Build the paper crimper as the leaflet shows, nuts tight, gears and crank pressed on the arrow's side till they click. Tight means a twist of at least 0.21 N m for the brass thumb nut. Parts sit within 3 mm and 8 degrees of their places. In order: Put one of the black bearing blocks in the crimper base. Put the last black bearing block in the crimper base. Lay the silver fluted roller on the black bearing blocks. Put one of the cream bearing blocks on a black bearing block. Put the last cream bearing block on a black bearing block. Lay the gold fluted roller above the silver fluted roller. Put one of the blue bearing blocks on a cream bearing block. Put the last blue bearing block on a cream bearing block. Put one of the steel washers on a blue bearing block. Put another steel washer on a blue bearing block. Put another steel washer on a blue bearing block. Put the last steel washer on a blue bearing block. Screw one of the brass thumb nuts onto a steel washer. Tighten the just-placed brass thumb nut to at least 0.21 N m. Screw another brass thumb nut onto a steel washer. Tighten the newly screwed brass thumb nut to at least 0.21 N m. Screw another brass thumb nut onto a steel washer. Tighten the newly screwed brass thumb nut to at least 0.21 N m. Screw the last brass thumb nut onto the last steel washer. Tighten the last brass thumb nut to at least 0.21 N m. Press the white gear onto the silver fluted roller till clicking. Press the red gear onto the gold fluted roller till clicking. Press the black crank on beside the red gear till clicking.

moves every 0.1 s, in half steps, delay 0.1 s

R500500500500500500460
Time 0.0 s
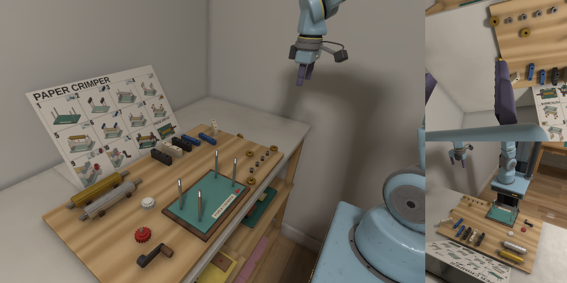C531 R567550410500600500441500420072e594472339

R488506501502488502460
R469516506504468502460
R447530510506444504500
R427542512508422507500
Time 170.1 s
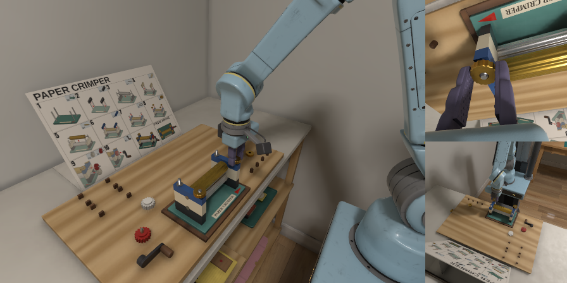C531 R516589365500600500426500432025e563478335

R495500516500616502500
R497500516500614502500
R501500516500616502500
R503500514500616502500
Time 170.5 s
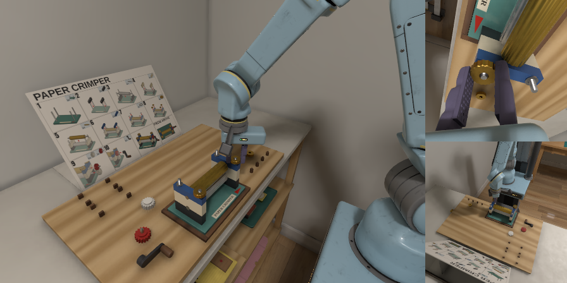C531 R515589367500600500401500513025e559479332

R507500515500616500500
R509500513500614500500
R511500509500618500500
R514500507500618500500
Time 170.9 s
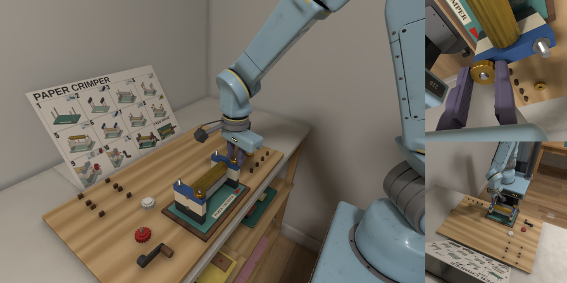C531 R517589370500600500445500584025e556481327

R514500503500616500500
R514500501500614500500
R512500499500602500500e477514460
R510500499500584500500
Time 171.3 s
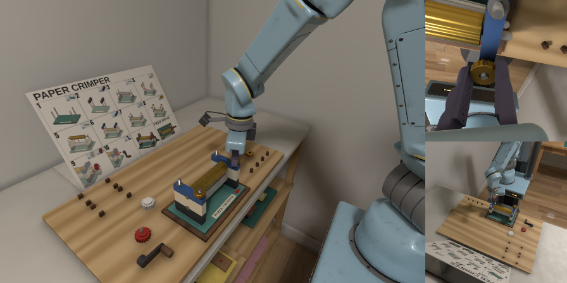C531 R519589370500600500529500596025e552482320

R506500498500560500500
R504500498500540500500
R504500500500520500500
hold
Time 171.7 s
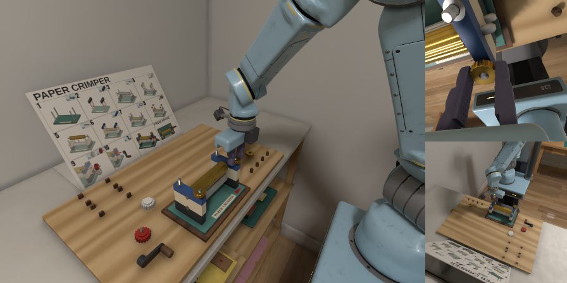C531 R520589369500600500570501572025e549485314

hold
R502500500500518500500
R502500498500534500500
R502500498500536500500
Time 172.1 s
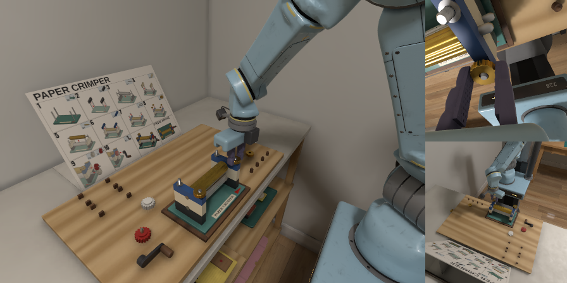C531 R521589369499600500574501567025e548485313

R502500498500530500500
R502498498500520500500
hold
hold
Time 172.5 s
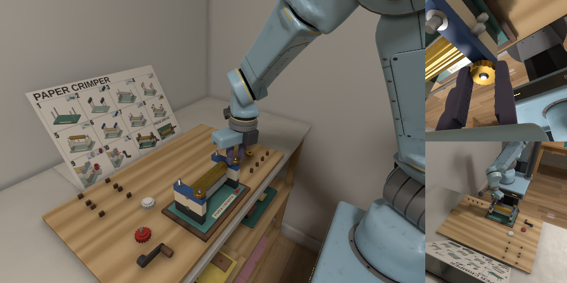C531 R521589369499600500586501551025e546486311

R500500500500504500514
hold
hold
hold
